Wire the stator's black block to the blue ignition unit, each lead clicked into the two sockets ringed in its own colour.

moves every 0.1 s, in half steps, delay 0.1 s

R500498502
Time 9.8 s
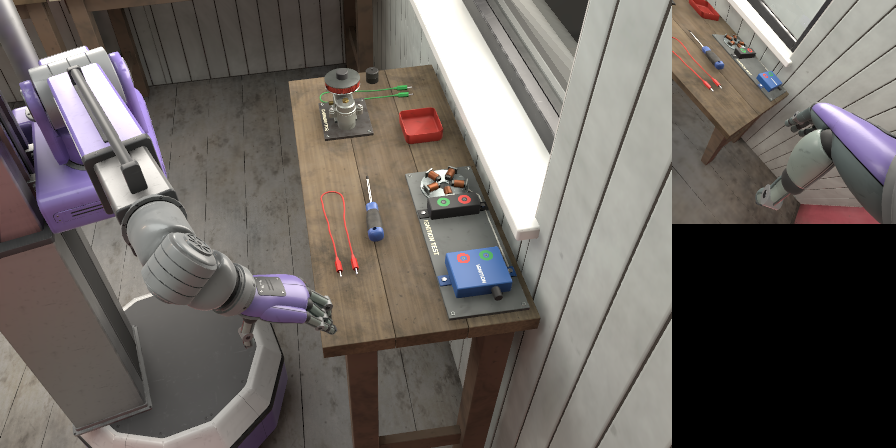C545 R469683380500600500593500537093t515490622i521603619m504605623r487605619l472601598e432636388

Rm500499500
Ri498500500m500485501r500493502l500498501
Ri496500500m500461494r500464501l501481507
Ri495500500m501442477r501442485l504457503
Rm502448466r503438464l509439482
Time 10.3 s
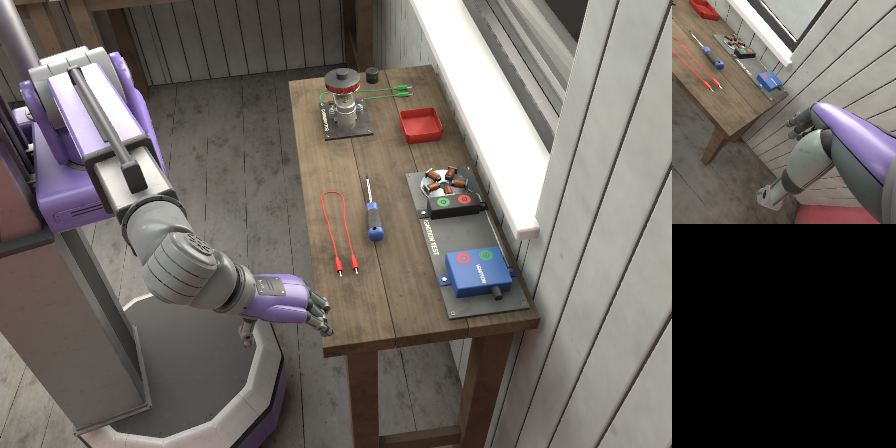C545 R469683380500600500593500537081t515490622i518603619m504568618r487572621l473583605e432636388

Rm502469470r504460461l509451468
Ri499500500m501488483r503483471l507473470
Rm501497493r501497489l503492483
Rm500499497r500499494
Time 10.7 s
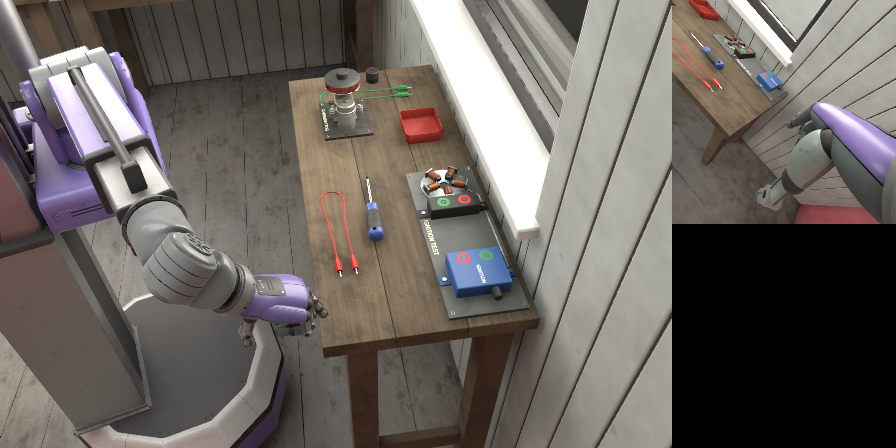C545 R469683380500600500593500537065t515490622i516603619m506537588r491532581l481533574e432636388

R500500502502506502500t500504500i500497501r500499497l501499497
R502500504505514507500t500508500i500494502
R505502507510524513500t500510500i499491503
R508504515514534518500t500511499i499490502
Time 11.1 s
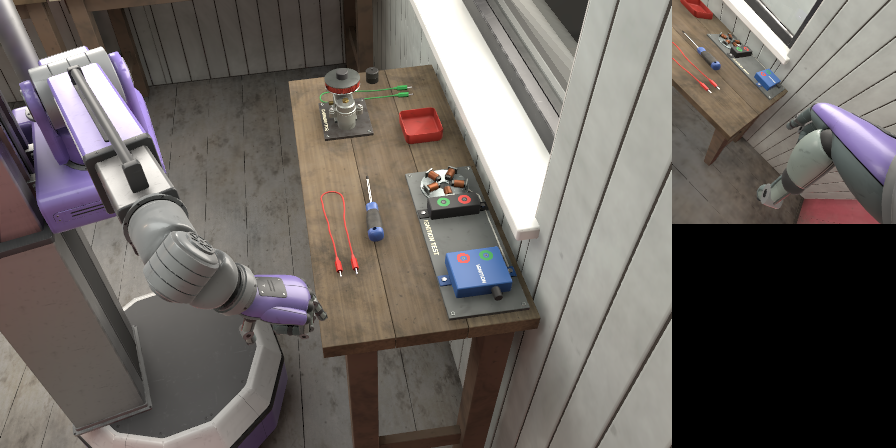C545 R469683381495600504596503528055t515497622i516598620m506537587r491531579l481532571e433635389

R509508523517542522500t500510496i499490497
R512512531519548524500t500511489i500490492
R513514537519550524500t500510487i500490487
R513516543519552524500t501510489i502490487
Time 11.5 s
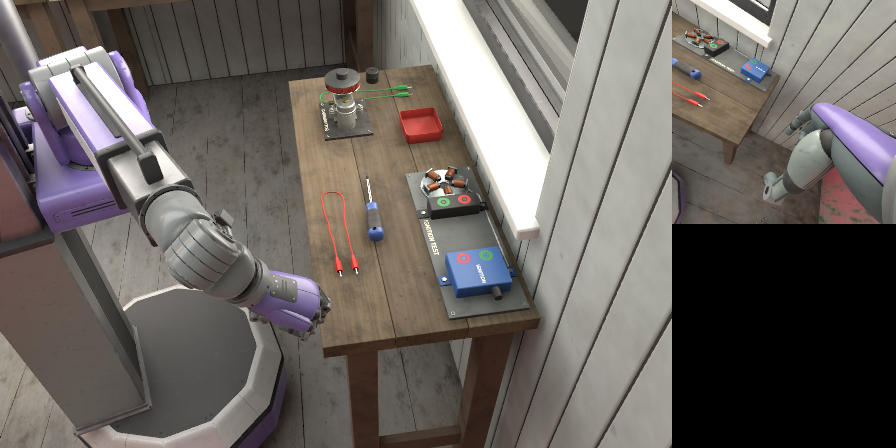C545 R471685387483596521598517497034t515511613i515584614m506537587r491531579l481532571e438636394

R514516545517554524500t501509492i502490491
R514518547515554524500t501510495i502490496
R514520549513554525500t501510497i501491499
R516520550513554523500t501508498
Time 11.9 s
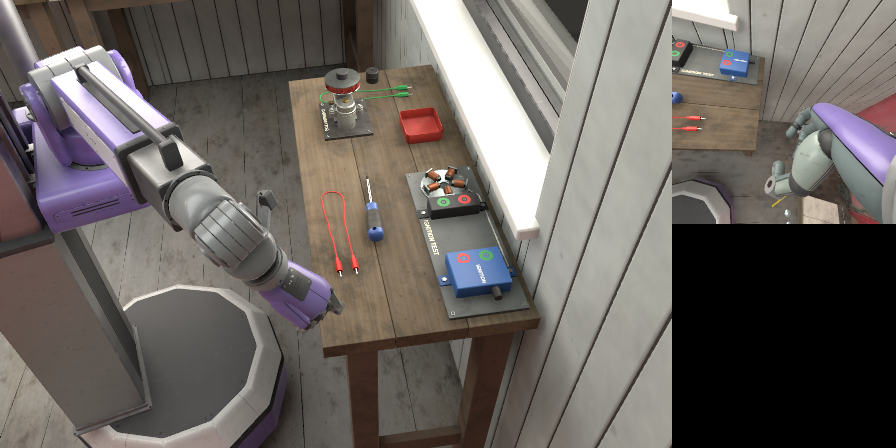C545 R474689397479590539586536465017t517523605i517572606m506536587r491531579l481532571e443638403

R515520553513556523500t501503499i501494499
R515522553511556523500
R515522555507554521500t500501500
R515522557505556522500t500502500i500499500
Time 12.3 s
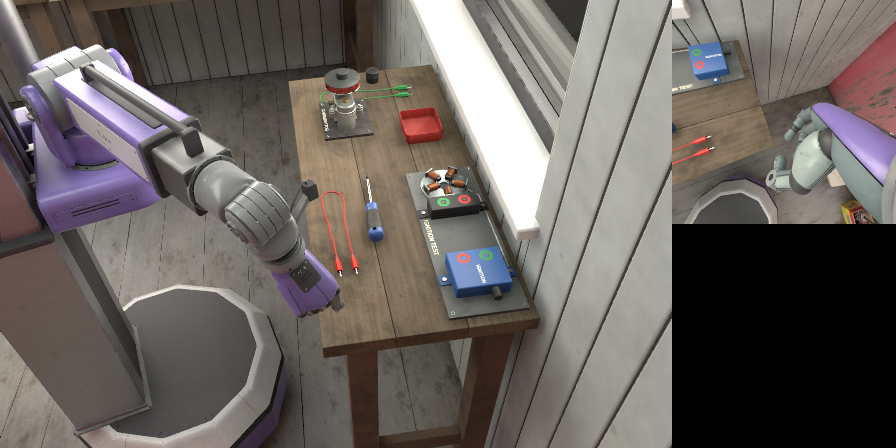C545 R477694408484583553560551439010t518526604i518567605m506536587r491531579l481532571e448641414

R514522559503556522500
R514524561501558522500t500502499i500495498m500499499r500499498l501500499
R514526561499556520500t500501500i499500500m500500501r500500499l501500500
R514526561497556521500i500501500
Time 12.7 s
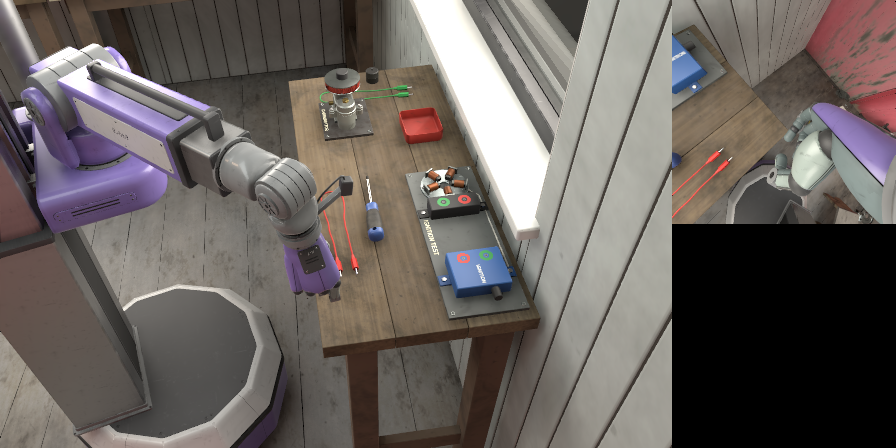C545 R480699420494581559523558422006t517529603i518564604m506536586r491531578l482532570e454644427

R516526560492556519500m500501501
R516526562490556519500
R514528565486556518500
R514528565482554518500
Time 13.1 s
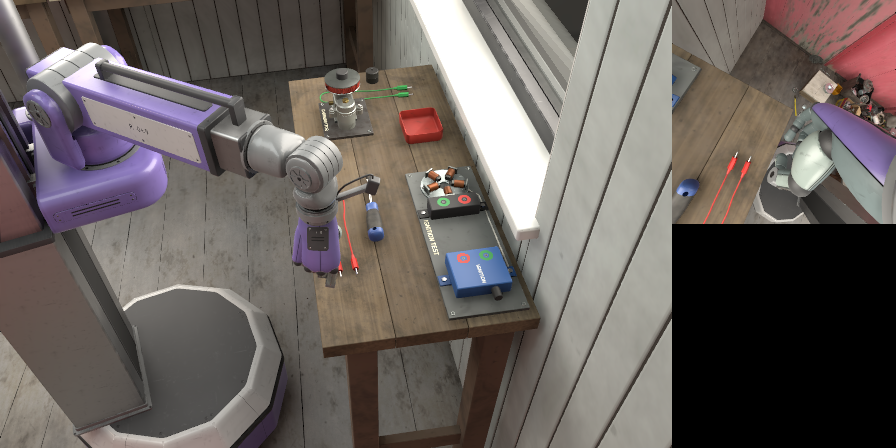C545 R484705433505585553482553417008t517529604i518567605m506537587r491531578l482532570e461648442

R514530563480554517500
R516534562476554515500
R516534560473552513500
R514536559470550514500
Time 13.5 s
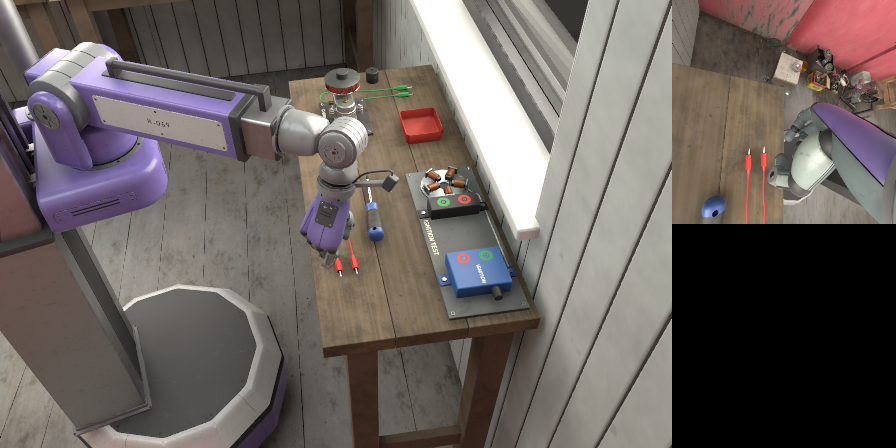C545 R487712445512593534447535423008t517529604i518567605m506537587r491531578l482532570e469654459

R513540555467548512500
R513544551463546511500
R512544543463542509500
R508542533467536508500
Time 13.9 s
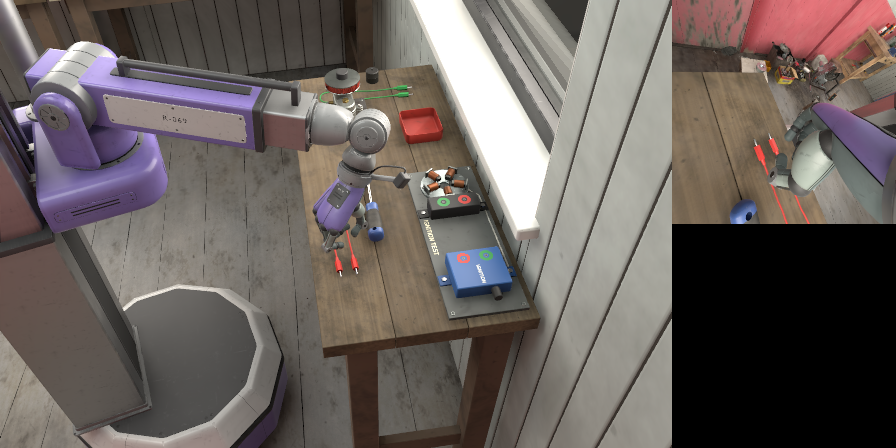C545 R490721454511599505422512439008t517529604i518567605m506537587r491531578l482532570e479665476

R505538522472528506500
R502530512480520505500
R501518504488512504500
R500506500
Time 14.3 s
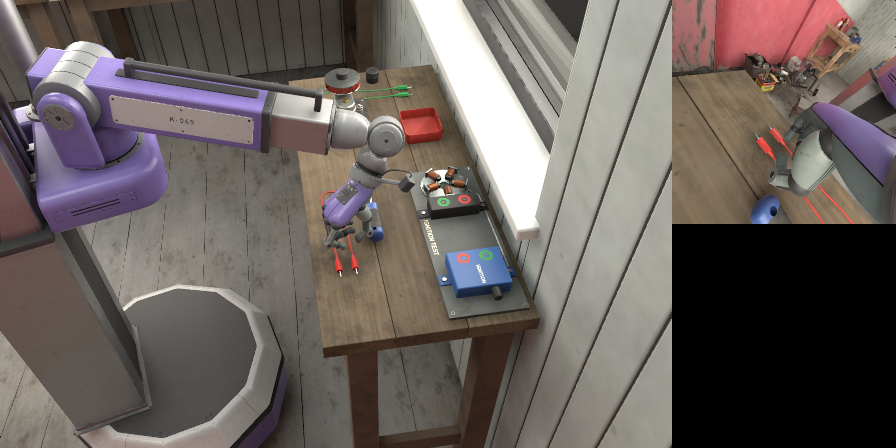C545 R491727457507599488413500451008t517529604i518567605m506537587r491531578l482532570e485674482

hold
hold
hold
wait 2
R506512485500502500500t500502500i500498500
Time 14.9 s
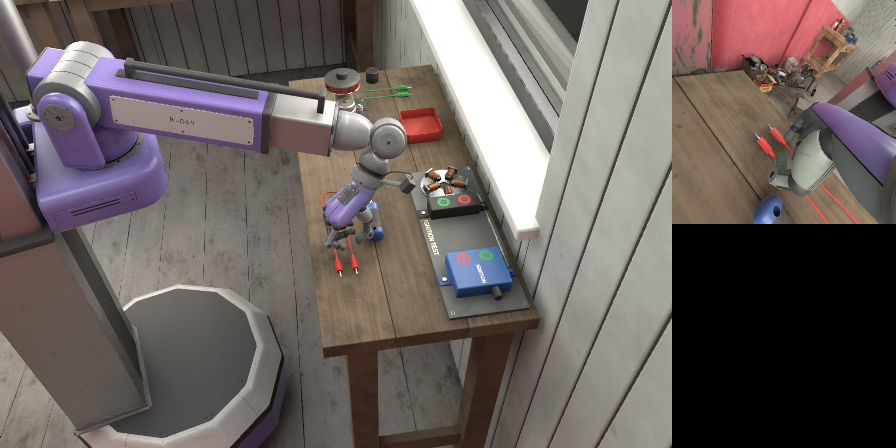C545 R491728457507599488413500451008t517529604i518567605m506537587r491531578l482532570e485674482

R513524474500504500500t500502499i500498499
R511532478t501508497i501492497m500498497r500499497l501500498
R503530492t500501500i500499500m500499500r500500499l500501500
R500524498t501505498i501494498m500499498r500499498l501500499
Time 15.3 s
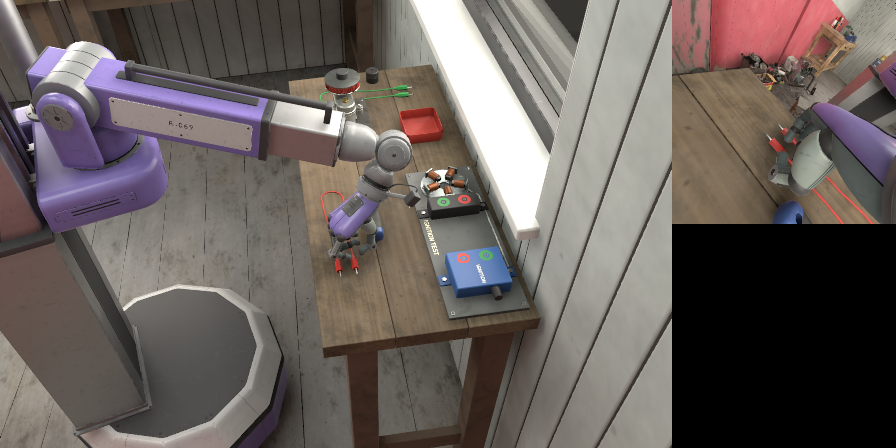C545 R493733453506599488412500453000t518534602i519562603m506535585r491531577l482532569e488679479

R498516498t499497502i499502502m500501501r500500501l500501502
R498508498t500498501m500501501
Ri499504502
hold
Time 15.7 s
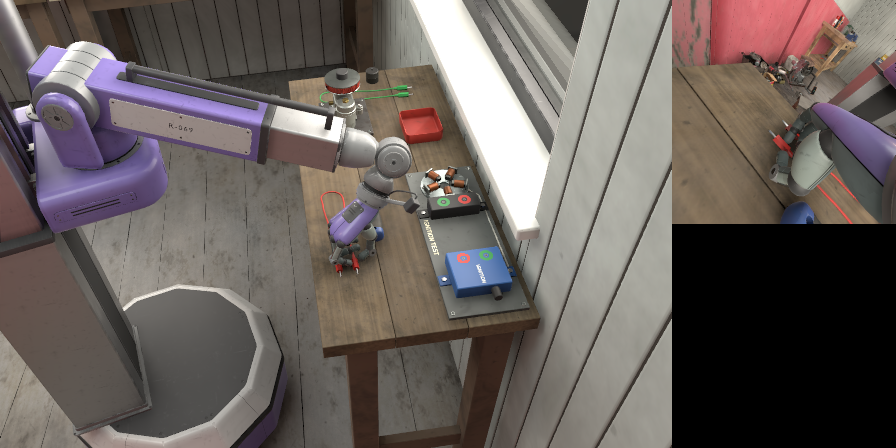C545 R492736453506599488412500453003t518532604i518564605m506536587r491531578l481533570e488681478

R500498500i500501500
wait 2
Rt500503500i501496499
Rt500505500i501495499
hold
Ri500495499
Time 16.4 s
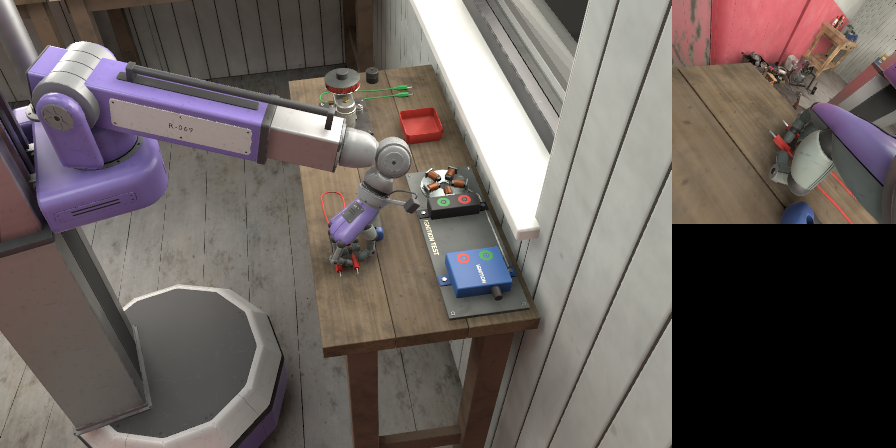C545 R493736453506599488412500453000t518535604i519561604m506536587r491531578l481533571e488681478

Rt500498500i500499500
Rt500501498i501496498m500499498r500500498l501500499
R500496500m500499497r500499497l501499498
R500490500t500504498i501496497m500499497r500499496l501499497
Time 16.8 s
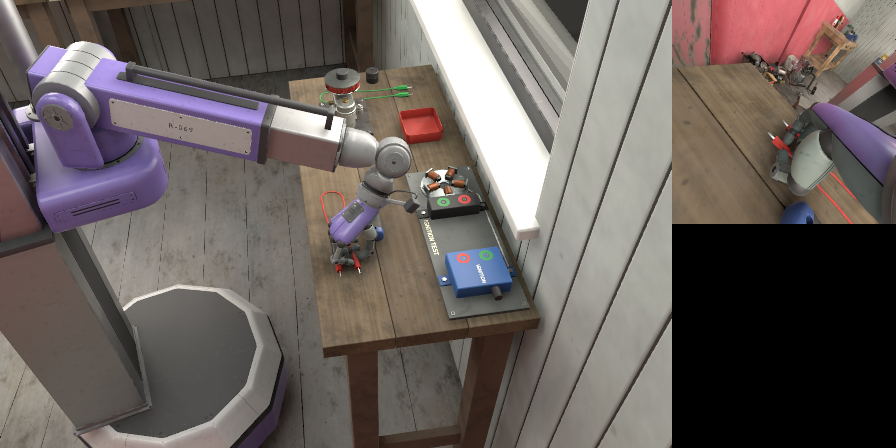C545 R493736453506599488412500453000t518535603i519558604m506536586r491531578l482532570e488680478

R500484500t500504499i500496498m500499497
R498482500t500504499i500496498r500500497l501500498
R498478500t500505498i500495498m500499498r500500497
R498474500t501507497i501495498m500499498l501500499
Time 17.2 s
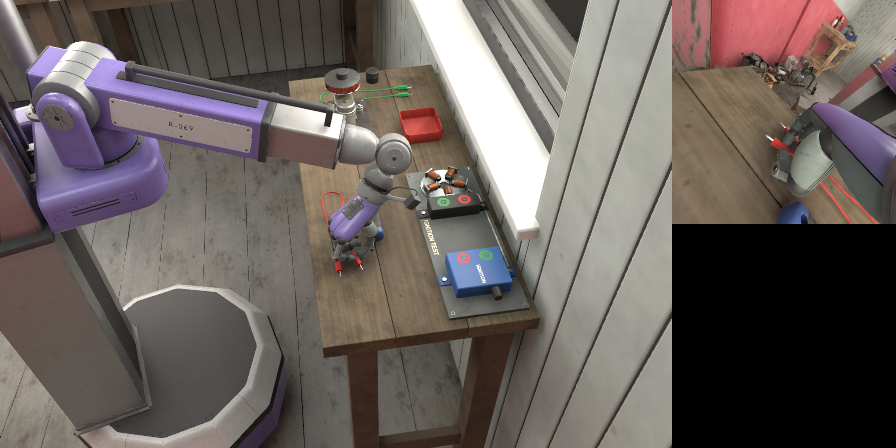C545 R493733453506599488412500453000t518537604i519556602m506535583r492530574l482532567e488678479

R500470500t501507496i501494498m500499498r500499497l501500499
R500470500t501508495i501493497m500500498l501500499
R500476500t501510494m500500498l501500499
R500486498i502492495r500500498l501500499
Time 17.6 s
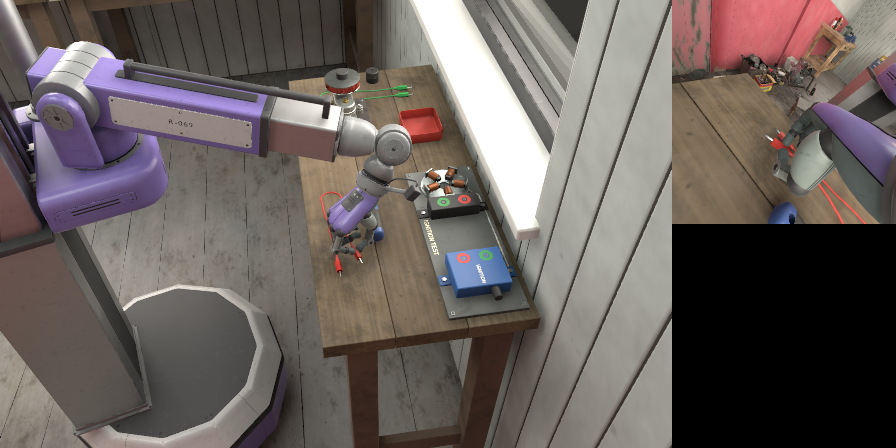C545 R493727453506599488412500453000t518537604i519556603m506534580r492530572l482531565e488673479

Rt501511493m500500498r500500497
hold
Rt501512492i499491494m500499498l501500499
Rt502513491i499491494r500500498
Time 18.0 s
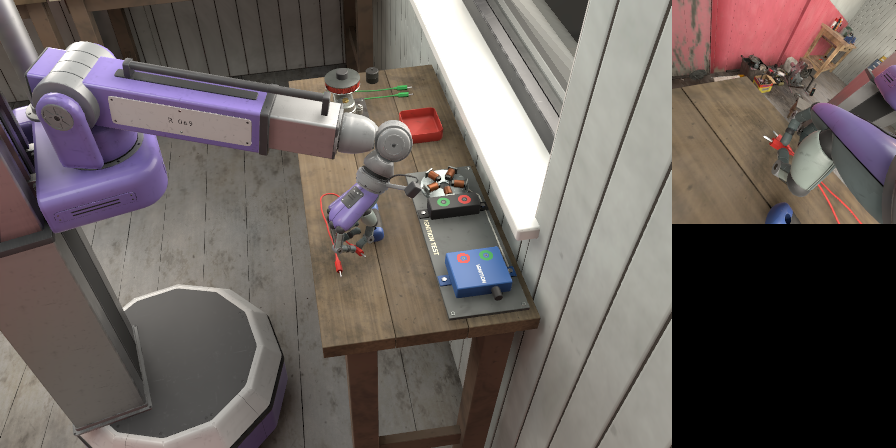C545 R493726453506599488412500453000t518537605i523555603m506534578r492530571l482531564e488672478

hold
Rt503515490i498490494m500500499r500500498l501500499
hold
Rt502515489i502489493m500500499r499500497l501500499
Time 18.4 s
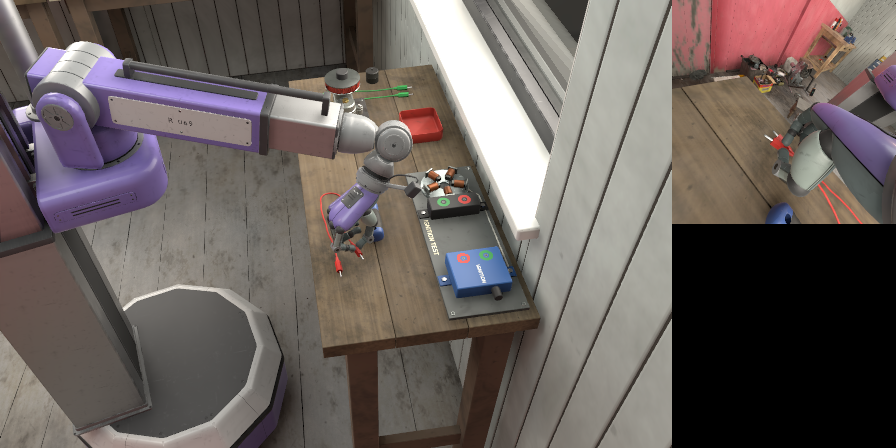C545 R493726453506599488412500453000t518538605i520555603m506533577r492530570l483531562e488672478

Rt502516488i502488492m500500499
hold
Rt503517487i503487491m500500498r500500498l501500499
hold
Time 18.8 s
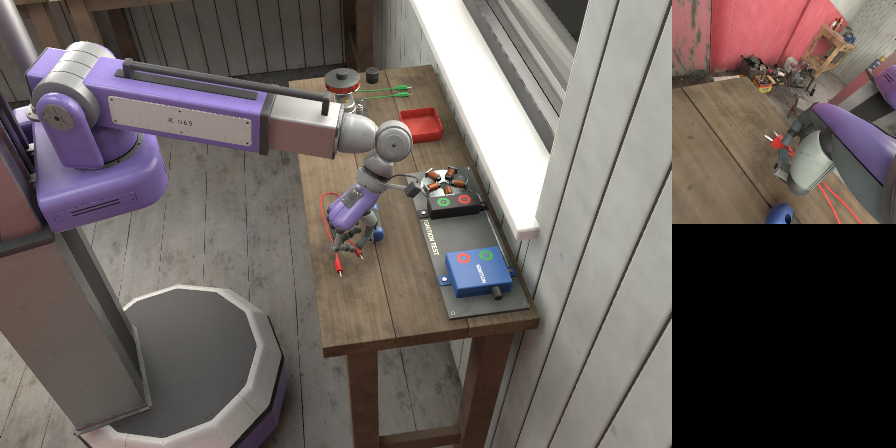C545 R493726453506599488412500453000t518538605i520555603m506533576r492529568l483531561e488672478

Rt503518486i503486490r500500497
hold
Rt502519485m500499498r500500497l501500499
Rt502520484i503485489
R498496500500498498500
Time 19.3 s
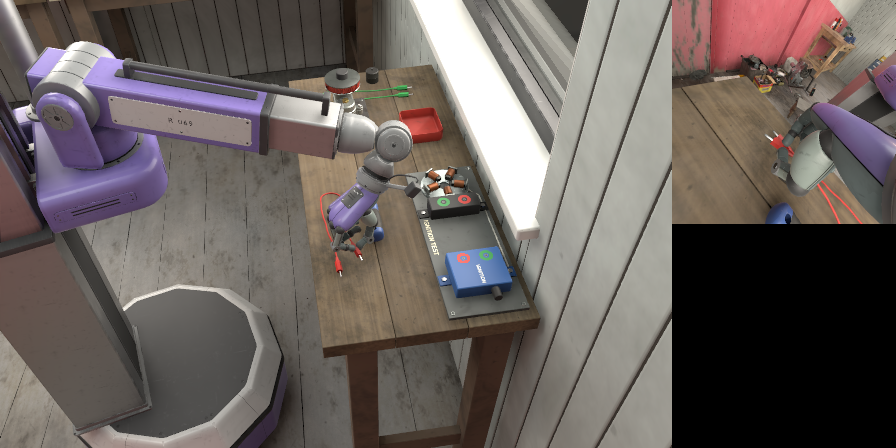C545 R493726453506599488412500453000t519538605i519555603m507533574r492529566l483531559e488672478

R500476502497492494500t503521483i504484488m500500499r499500498
R502454504497484490500
R511434505494472485500t503522482i504483487m500500498l501500499
R519422510490460483500
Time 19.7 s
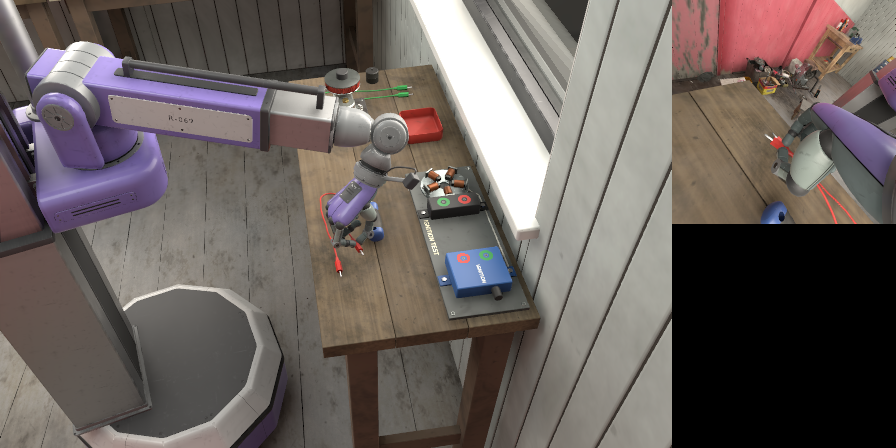C545 R493720453512598487416503446000t519538605i519555603m507533572r492529565l483531559e483665482

R530422514486450486500t502522481r500500498
R538430517482444488500
R545442520481442492500
R547452520477444497500
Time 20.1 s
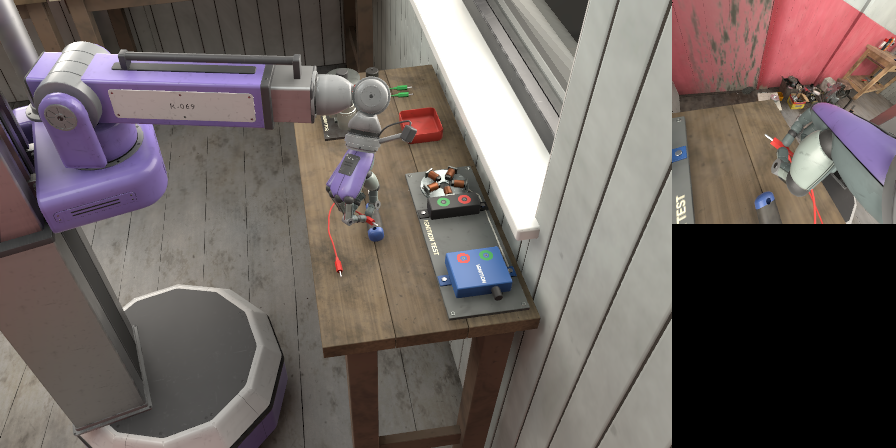C545 R501705456526595485441503419000t519538605i519555603m507533571r492529564l483531557e475655490

R549460522476444503500
R549468522474446505500
R549474522473446508500
R547478524471446510500
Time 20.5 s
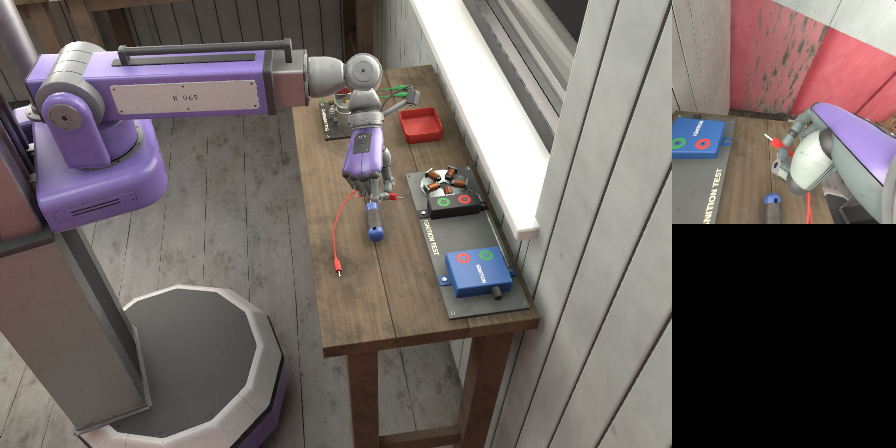C545 R511697461530593480476487404000t519538605i519555603m507533571r492529564l483531557e474655498

R547482524469448512500
R545486524468450514500
R543492523466454516500
R543496525466454516500t502522480m500500499l501500500
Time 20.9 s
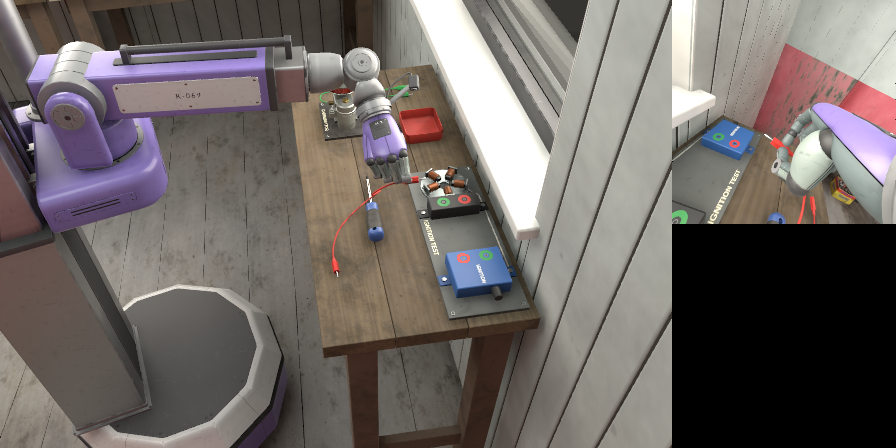C545 R521693465530591471513466407000t519538605i519555603m507533571r492529564l483531557e474657503

R543498525464454519500
R539500523462456519500
R537504521462458519500
R535506522462458521500
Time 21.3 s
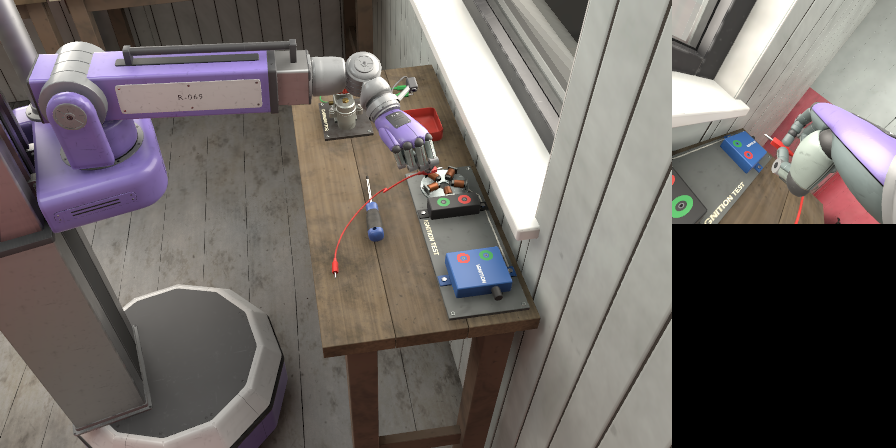C545 R529693470528586457546448428000t519538605i519555604m507533570r492529564l483531557e474663506

R533508522461460523500
R533510522458462521500
R531514522458462521500
R529516521459464523500
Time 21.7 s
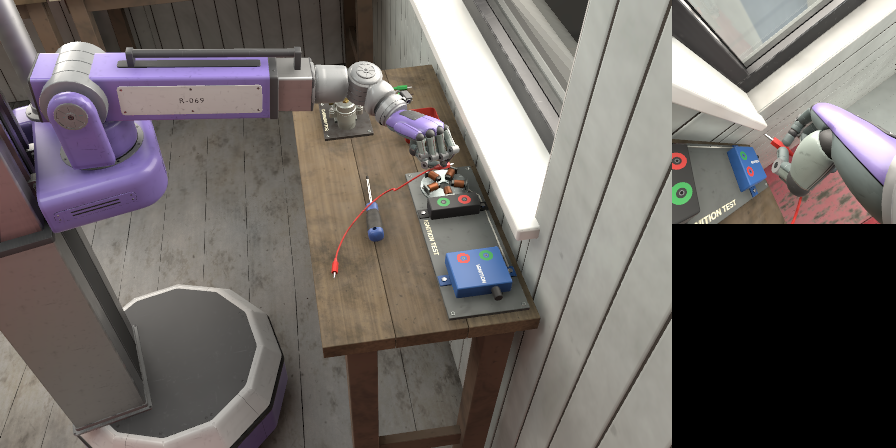C545 R536694474529576441571442460000t519538605i519555604m507533570r492529564l483531557e475669508

R527518519459464523500
R525522519459464523500
R523524519456466522500
R520526518454466522500
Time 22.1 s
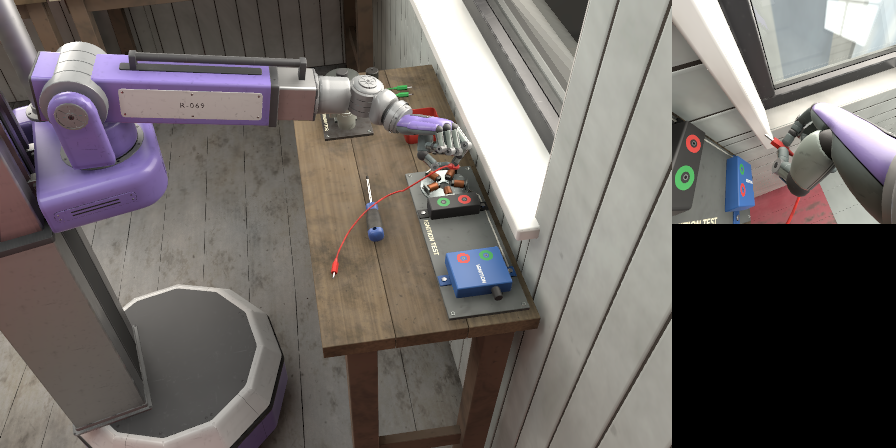C545 R542698478534561428586449497000t519538605i519555604m507533570r492529564l483531557e476675508

R520528518455466524500
R518532514457468524500
R518536514457468524500t502522479i504483488
R518540512456468522500
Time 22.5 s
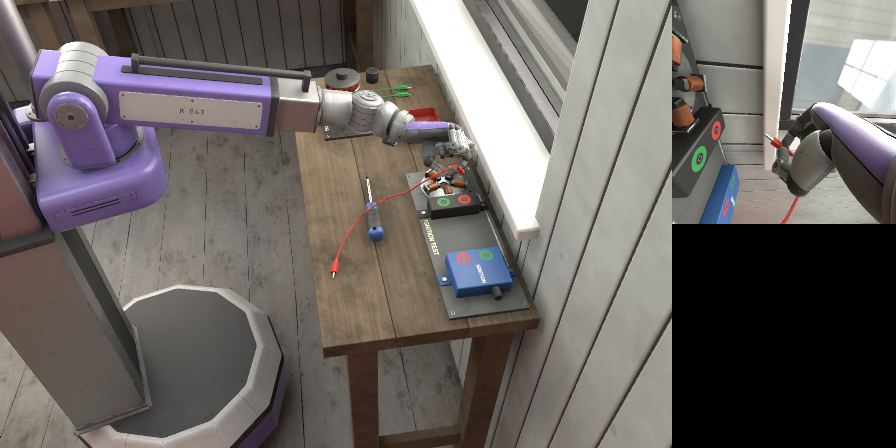C545 R547704481542543420590469531000t519538605i519555604m507533570r492529564l483531557e476682507

R515540510458472521500
R513540506464476519500
R511532505474482515500
R508524501483488510500
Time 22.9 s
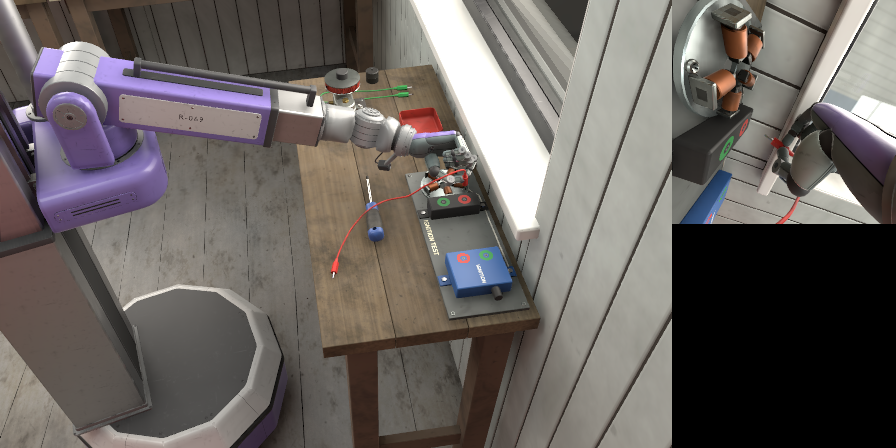C545 R550711483553527419585494553000t518538605i519555604m507533570r492529564l483531557e477688505

R504514499491494505500
hold
hold
R498498498502500500500
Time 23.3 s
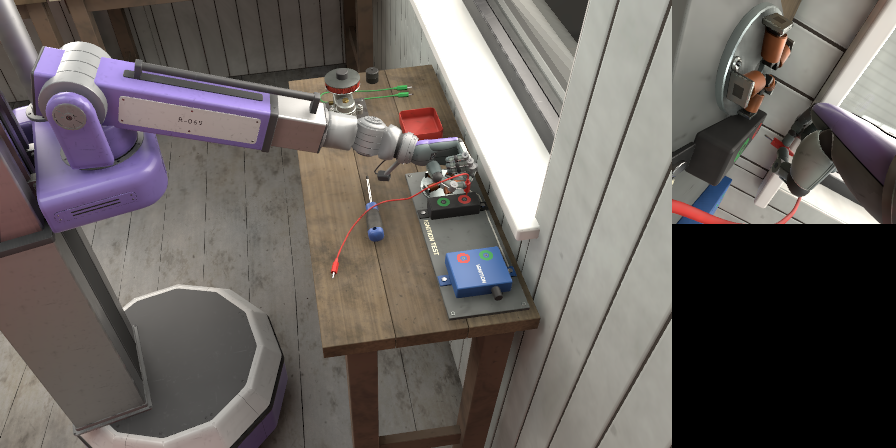C545 R551714483555524420582500557000t518538605i519555604m507533570r492529564l483531557e478690504

hold
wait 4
R500496498
hold
hold
